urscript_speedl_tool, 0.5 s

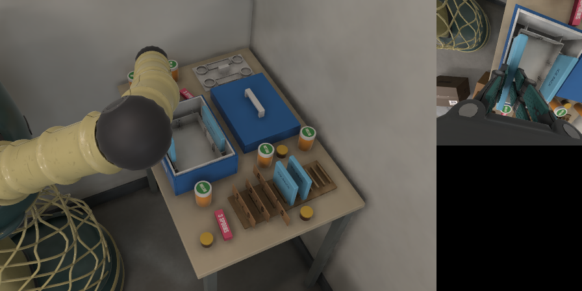R -168 961 828, 1 100 0, 91 -1 41, 16. Base. Camera 1161, 0 79 61, 100 0 0

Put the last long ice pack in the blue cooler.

speedl(in_tool([0.000, -0.001, 0.028, 0.00, 0.00, 0.00]), a=5)
rq_move(255)
set_base([0.000, 0.000, 0.000])
